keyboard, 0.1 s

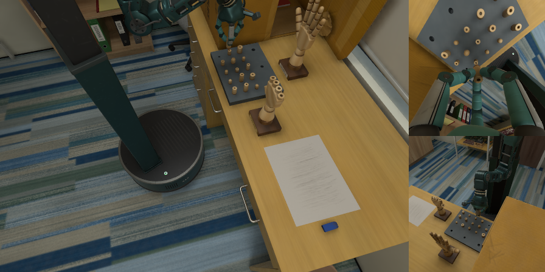R 77 593 750, 1 100 0, -86 1 -51, 12, tips 0 -12 152, 13 8 152, -14 8 152. Base. Camera 1512, -3 87 48, 100 3 0

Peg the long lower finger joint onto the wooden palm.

> d9 r12 s18 e1 x12
